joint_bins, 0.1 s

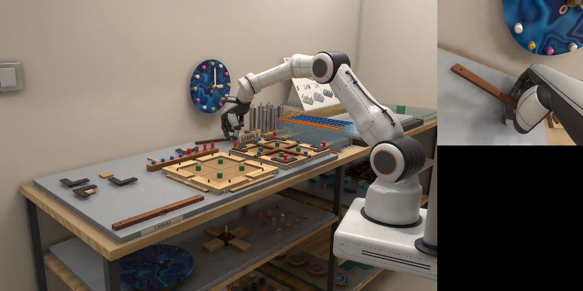R joints 25 40 68 -22 41 8, 777 -346 857, 0 0 -100, 80 -60 0, 4, tips 25 47 153, 25 83 156, 9 62 100, -14 57 90, -30 56 81. Torso joints 380. Base. Camera -35 1219 1312, 47 -84 -26, -87 -49 -1

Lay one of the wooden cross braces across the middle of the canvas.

128 125 128 127 131 127 0 128 128 128 128 128 128 128 128 128 128 128 127 128 128 128 128 128 128 128
